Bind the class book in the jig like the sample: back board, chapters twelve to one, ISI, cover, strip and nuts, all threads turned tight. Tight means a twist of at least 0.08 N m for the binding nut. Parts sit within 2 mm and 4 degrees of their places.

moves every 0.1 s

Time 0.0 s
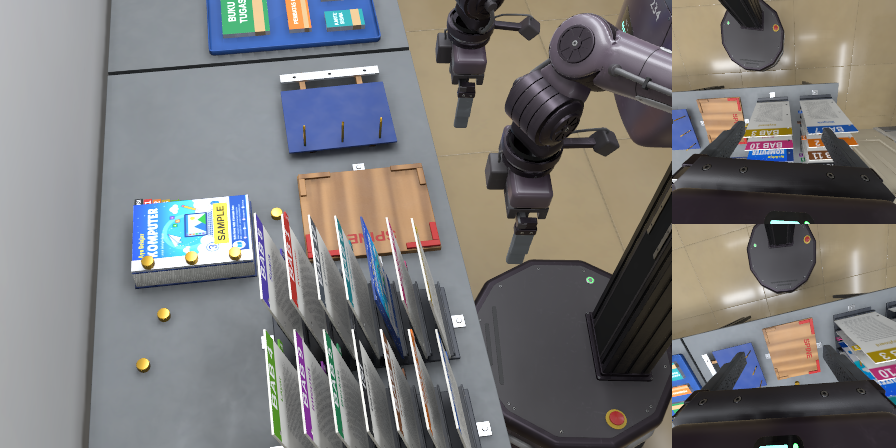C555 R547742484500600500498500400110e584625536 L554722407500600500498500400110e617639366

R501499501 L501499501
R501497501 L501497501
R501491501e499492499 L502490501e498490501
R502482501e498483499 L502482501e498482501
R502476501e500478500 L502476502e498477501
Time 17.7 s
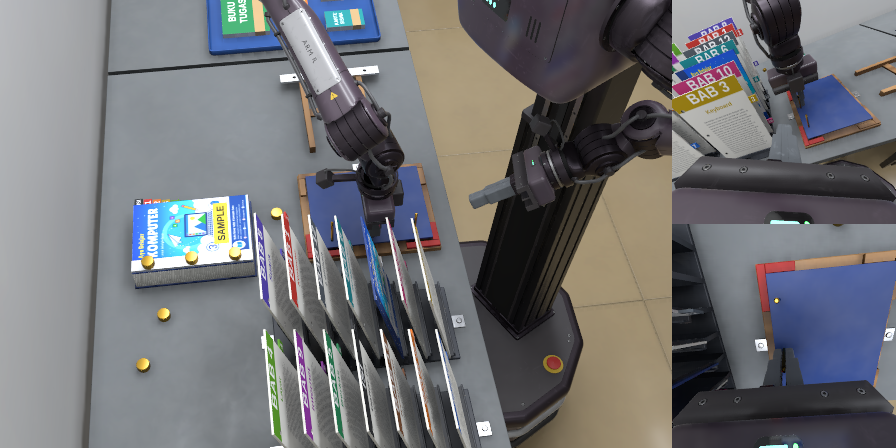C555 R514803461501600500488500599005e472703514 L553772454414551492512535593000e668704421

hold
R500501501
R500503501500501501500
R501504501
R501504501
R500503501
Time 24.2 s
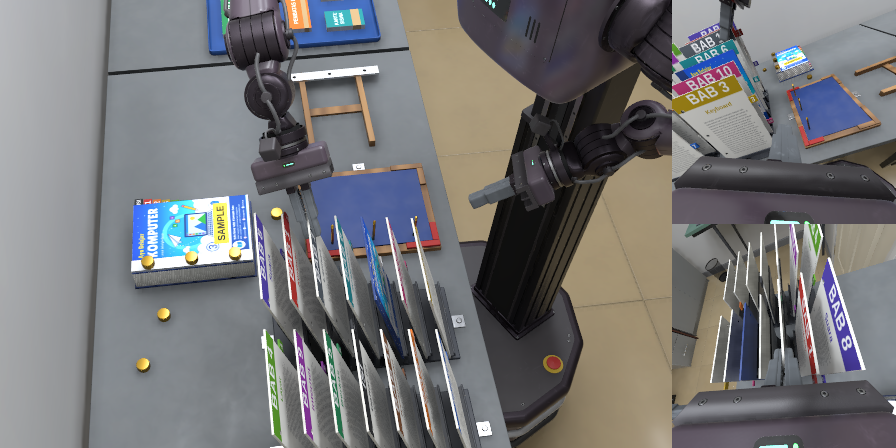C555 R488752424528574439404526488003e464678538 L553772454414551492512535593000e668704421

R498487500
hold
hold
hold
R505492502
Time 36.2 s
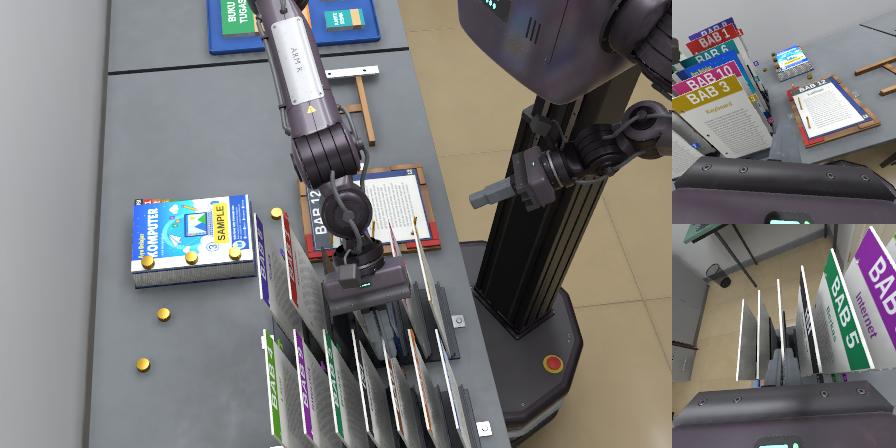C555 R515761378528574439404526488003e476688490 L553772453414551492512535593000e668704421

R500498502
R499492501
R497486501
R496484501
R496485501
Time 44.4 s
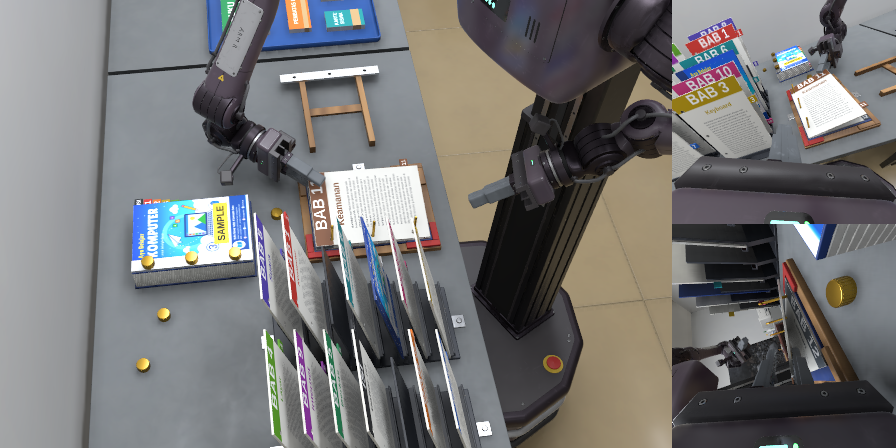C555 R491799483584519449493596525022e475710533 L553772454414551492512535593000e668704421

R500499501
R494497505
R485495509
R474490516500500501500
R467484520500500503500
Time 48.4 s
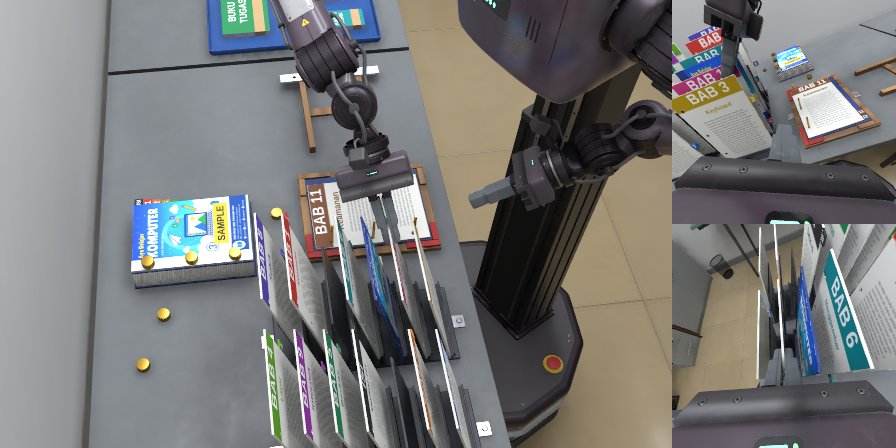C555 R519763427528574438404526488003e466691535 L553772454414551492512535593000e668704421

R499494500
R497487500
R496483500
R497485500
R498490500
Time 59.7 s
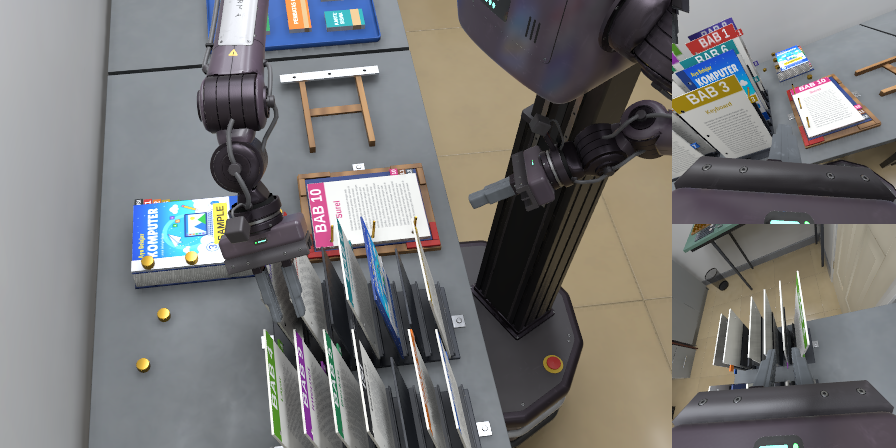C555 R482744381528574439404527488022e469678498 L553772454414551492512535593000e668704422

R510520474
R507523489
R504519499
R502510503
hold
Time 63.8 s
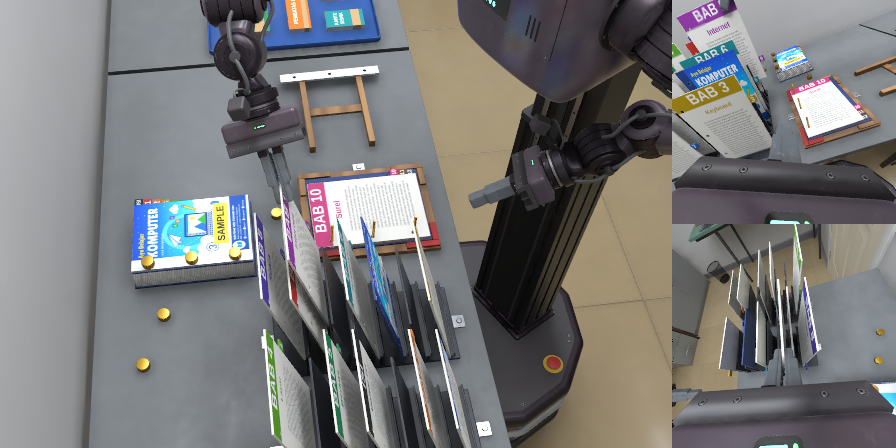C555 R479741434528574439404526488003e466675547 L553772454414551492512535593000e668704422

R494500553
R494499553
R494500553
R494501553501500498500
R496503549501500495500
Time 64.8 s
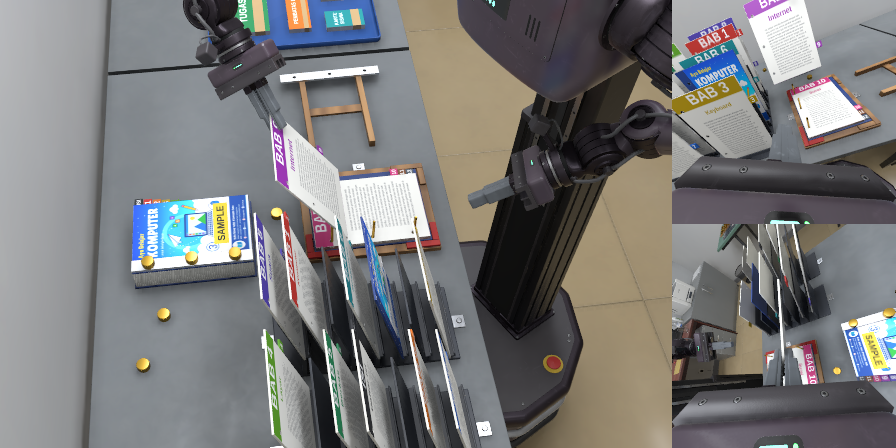C555 R475748471550565443418556492003e479674573 L553772454414551492512535593000e668704422

R503511507504501482500
R504511507503501483500
R505514507504501483500
R507518507504501482500e490508482
R509521507504501482500
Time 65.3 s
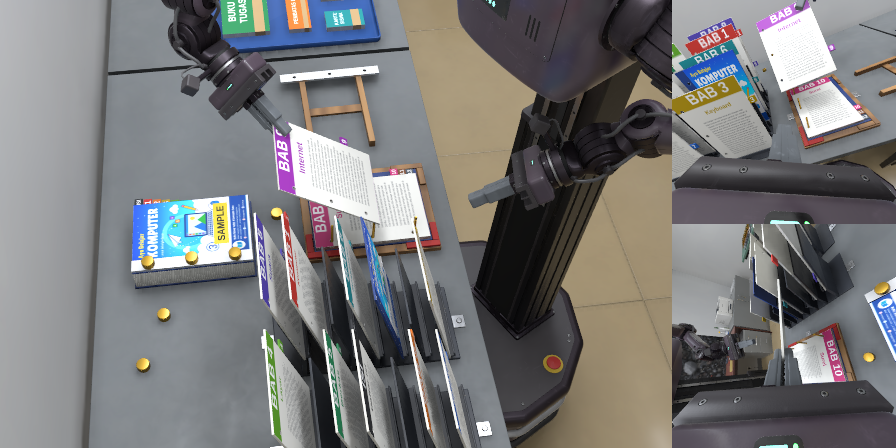C555 R477756475569548446442581498003e474678565 L553772454414551492512536593000e668704422

R512525508504501483500
R515529510503501483500
R516531510503501482500
R516531510504501482500
R516531509504501483500
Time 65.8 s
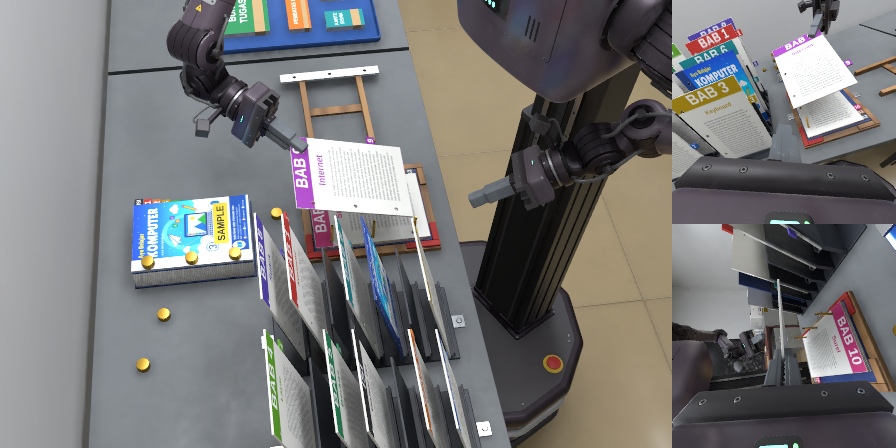C555 R485773481581526447473596505003e470689553 L553772454414551492512536593000e668704421

R516532509504501483500
R516532509504500483500
R514531509503500484500
R509525505502501490500
R505519502
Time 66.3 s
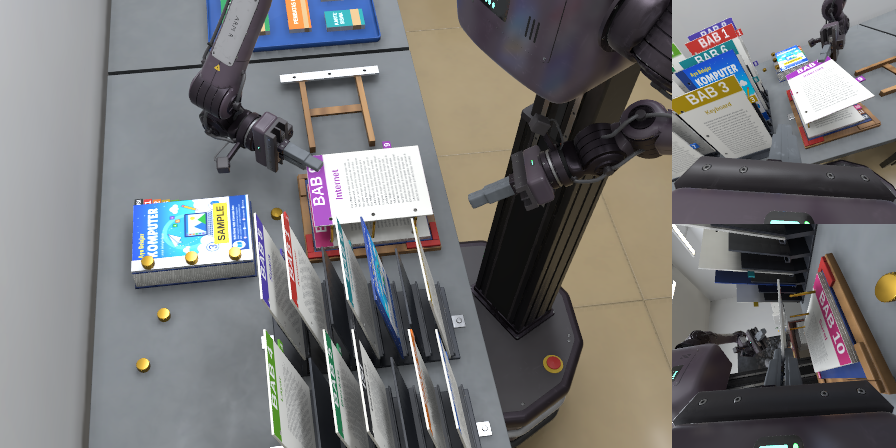C555 R491789484584507447498599510003e473706536 L553772454414551492512535593000e668704421

R502510501
R502502501500500500500
hold
hold
hold
R501499500500500499500
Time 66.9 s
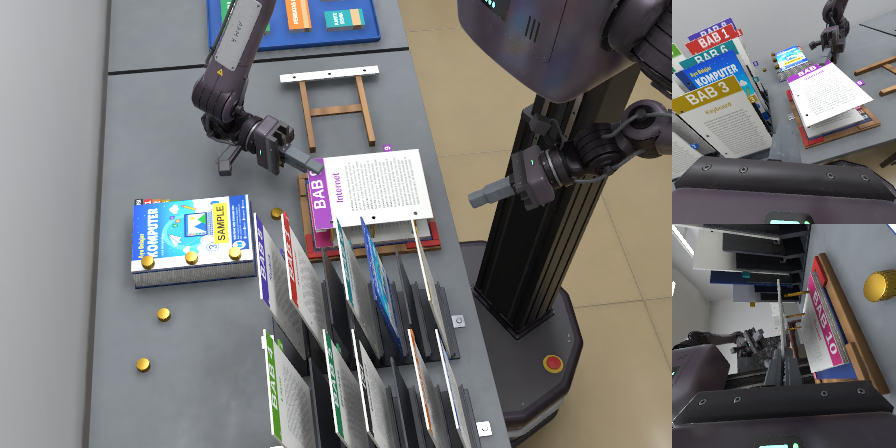C555 R491791485584507447498599511003e474708535 L553772454414551492512535593000e668704421

hold
hold
R501499500
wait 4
R502499499
R502500498
hold
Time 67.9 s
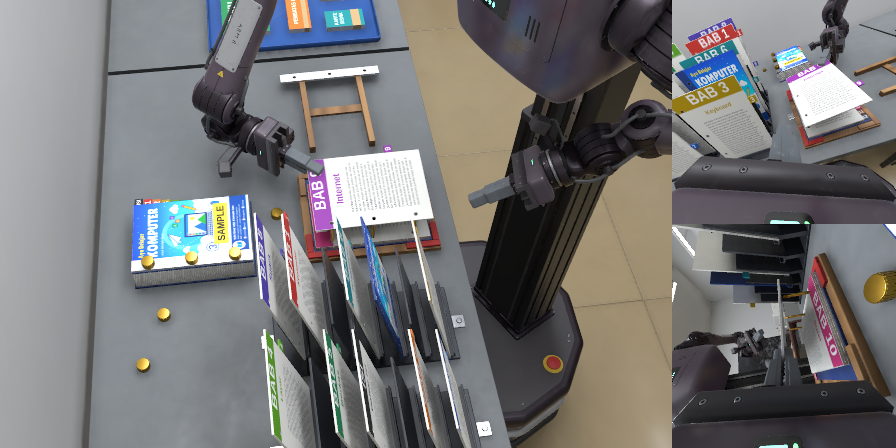C555 R491791484584507447499599511003e474709534 L553772454414551492512535593000e668704421

R501499500
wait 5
R502500500
R502501500
R502503500
R501505500
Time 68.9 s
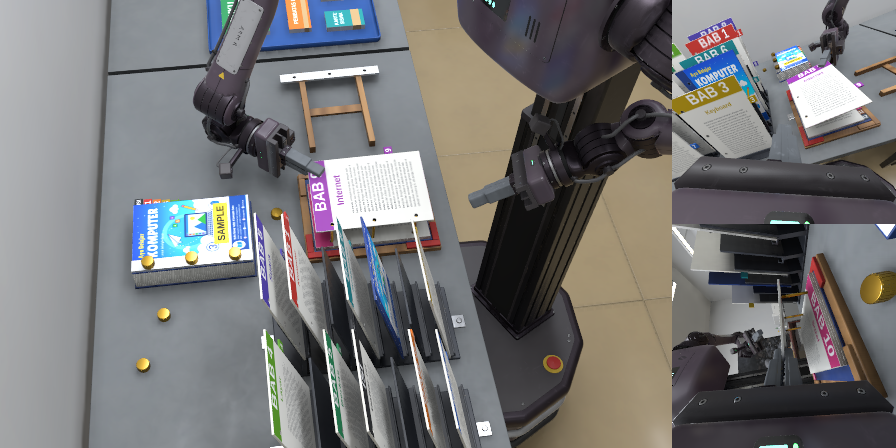C555 R491792484584507447499599511003e475709534 L553772454414551492512535593000e668704421

R501506500503500501500
R501506499505500501500
R501508499507500501500
R501510499508500501500
R501508498507500501500
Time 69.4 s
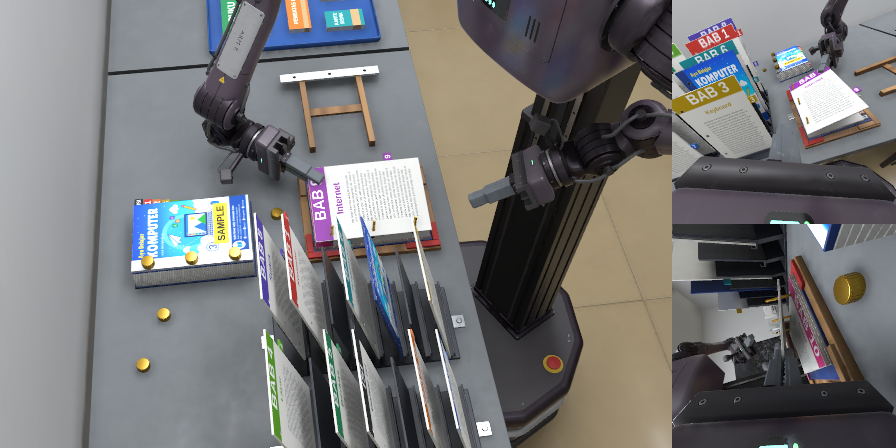C555 R491797484584514448497598522003e476711532 L553772454414551492512535593000e668704421

R502506499506500501500
R503503500
R504500500
hold
hold
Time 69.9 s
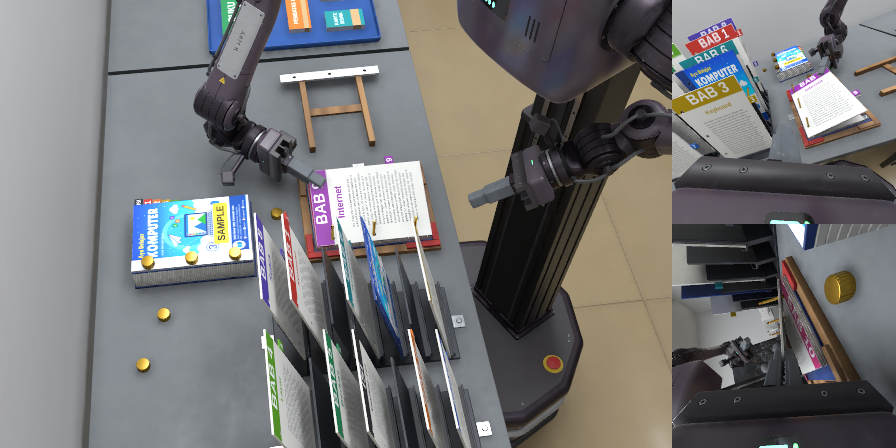C555 R492799483584517448496597526003e476711532 L553772454414551492512535593000e668704421

hold
hold
R502499500500499500519
hold
hold
R502499500500500499500
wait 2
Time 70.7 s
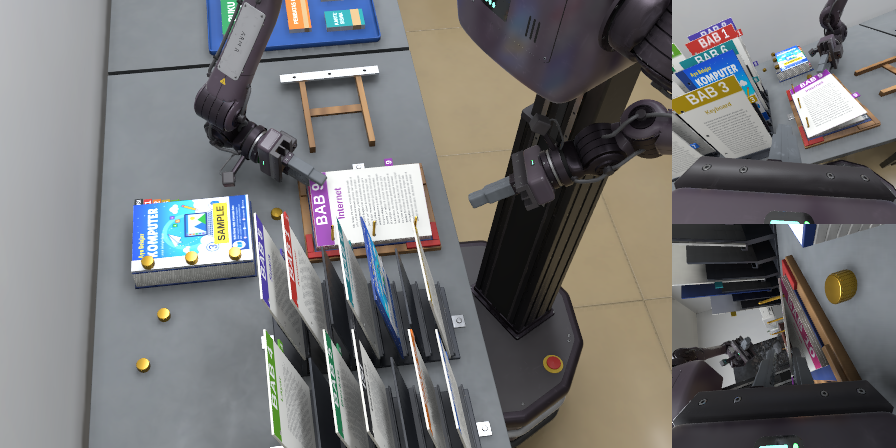C555 R492799483584517449497597526022e476711532 L553772454414551492512535593000e668704421

R500499501
R495498504
R487496509
R475493515500500501500
R467487519500500502500e495493495
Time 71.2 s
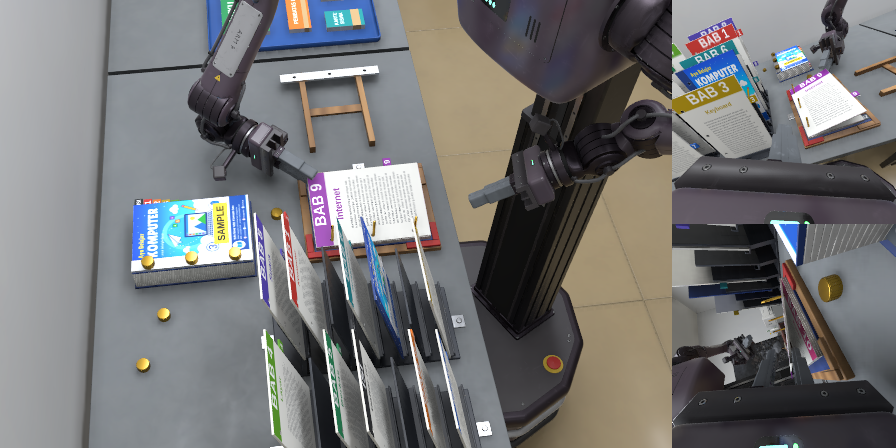C555 R486797487584517449496596526022e475710531 L553772454414551492512535593000e668704421

R471475516499500507500
R481465508498500513500
R490465495496498516500
R495470483495497517500
R496474477495497517500
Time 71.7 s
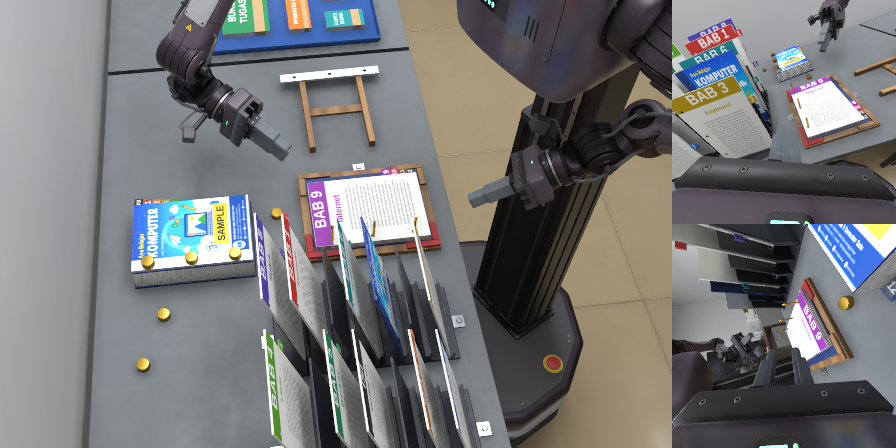C555 R475782488579534449473594521022e468692545 L553772454414551492512536593000e668704421

R496476474494497517500
R495477473494497517500
R495477474495498517500
R495477475495498516500
R495477475494497516500
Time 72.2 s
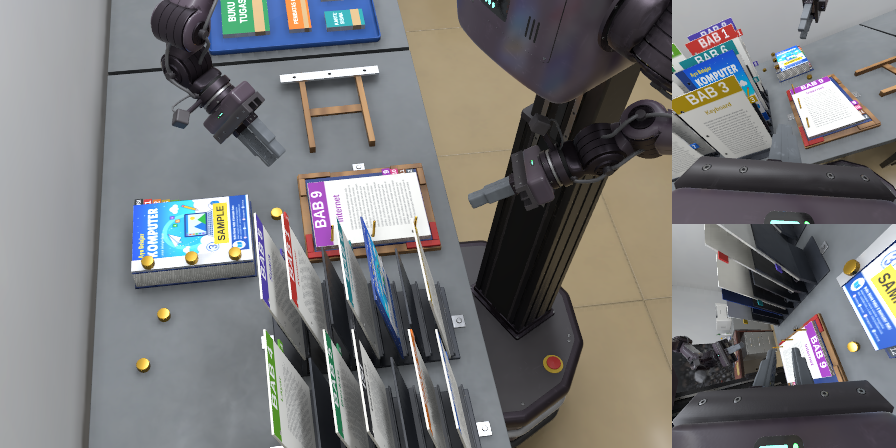C555 R472769474567553448444582510022e469683555 L553772454414551492512536593000e668704421

R496477474494497517500
R495477473494498517500
R495476473494498517500
R495476474495497517500
R495476474495497517500
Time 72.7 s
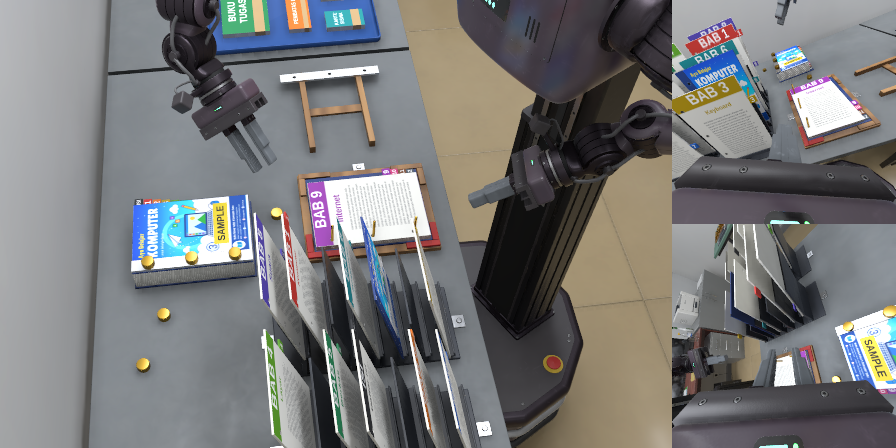C555 R468756459551566445420560498022e470677558 L553772454414551492512536593000e668704421

R495476474494497516500
R495476474494498516500
R495476471495498517500
R497479464495498515500
R500483455496498511500
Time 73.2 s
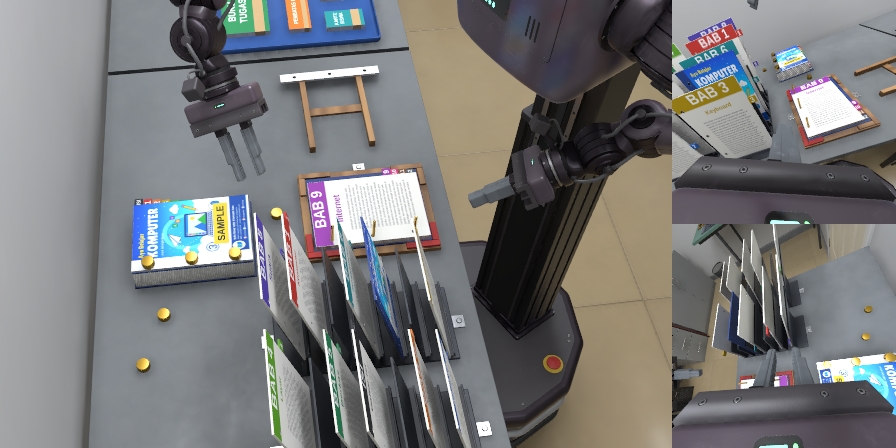C555 R465744443532573440406532490022e468673554 L553772454414551492512536593000e668704421

R504491451498499506500
R507500452499500503500
R509512464
R510520479
R509521493e499507488
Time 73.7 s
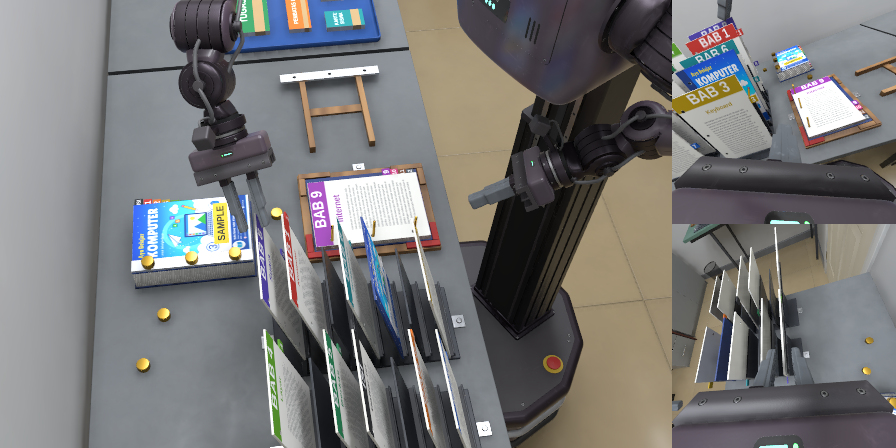C555 R468747421528574439404526488022e464677536 L553772453414551492512535593000e668704421

R506516500
R503509502500500500500
hold
hold
hold
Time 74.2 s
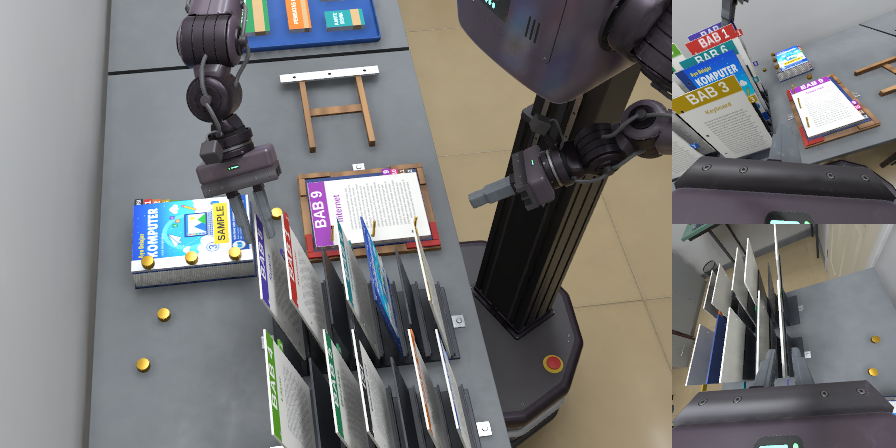C555 R470752421528574439404526488022e464678535 L553772454414551492512535593000e668704421

R501499501500500500478
hold
hold
hold
hold
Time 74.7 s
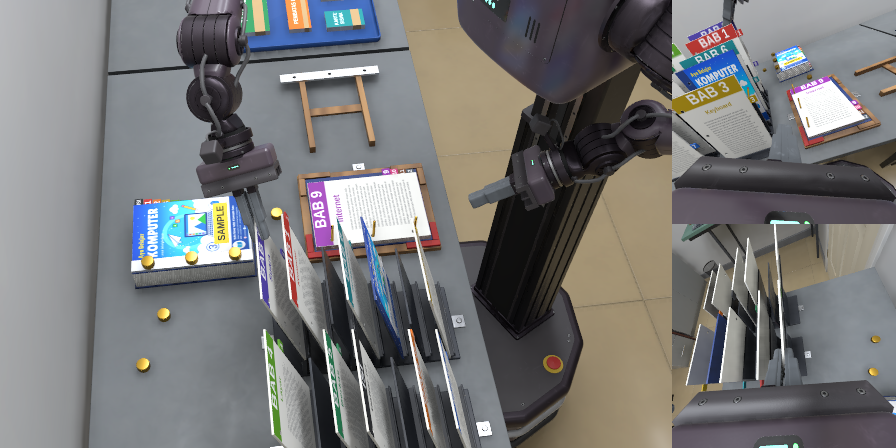C555 R470752421528574439404526488003e464678535 L553772454414551492512535593000e668704421

hold
R500496501
R498490500
R497485500
R497483500
R498487500
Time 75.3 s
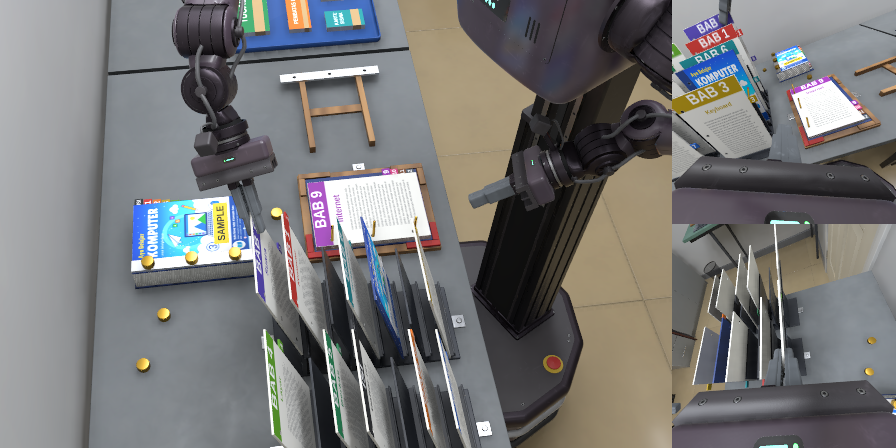C555 R468746421528574439404526488003e463675535 L553772454414551492512535593000e668704421

R500493500
hold
hold
hold
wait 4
R506494503
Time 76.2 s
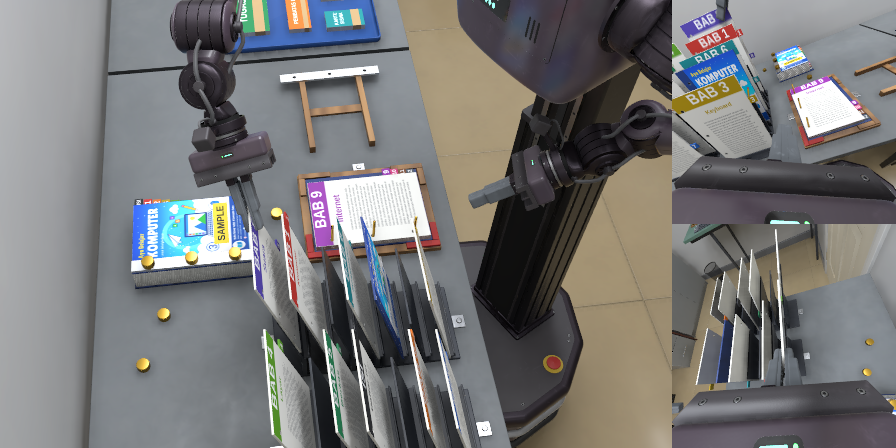C555 R468745421528574439404526488003e463675535 L553772454414551492512535593000e668704421

R510490507
R506491524
R499496542
R495498551
R494499553
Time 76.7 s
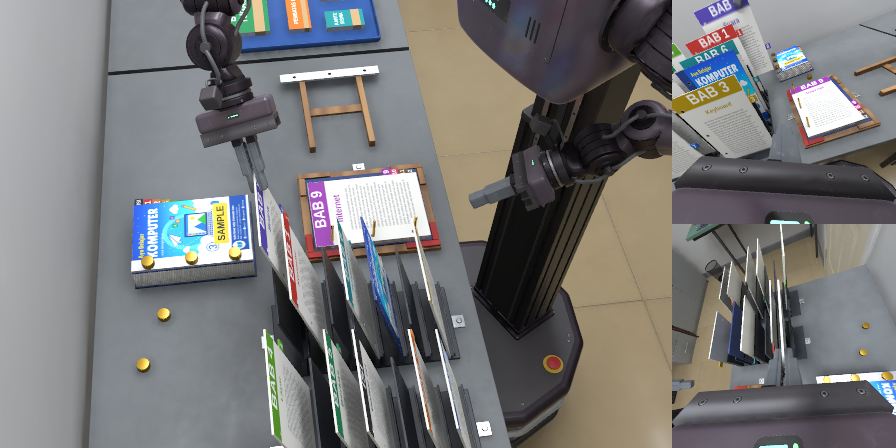C555 R469742439528574439404526488003e467673551 L553772454414551492512535593000e668704421

R494499553
R494500552
R496502550501500497500
R498504546501500493500
R502507531502500489500
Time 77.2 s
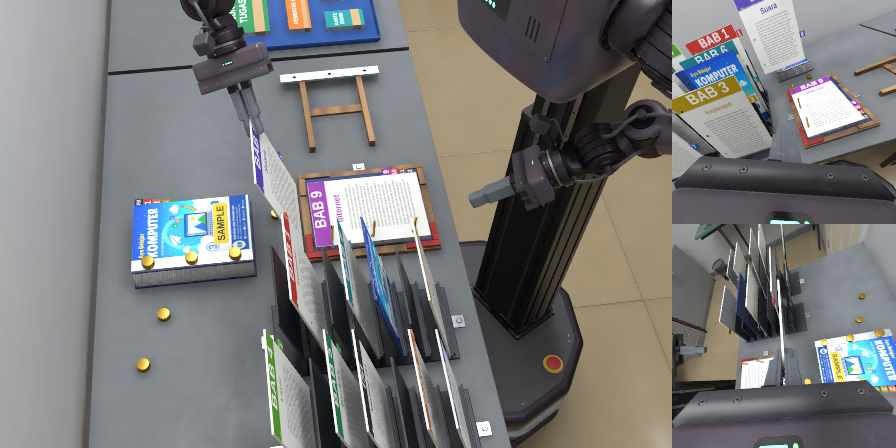C555 R466743466533572439406533489003e478672572 L553772454414551492512536593000e668704421

R505510515503500485500
R506512506504501482500
R507511504504501482500
R508511506504501483500e491501487
R508510507504501483500e491502486
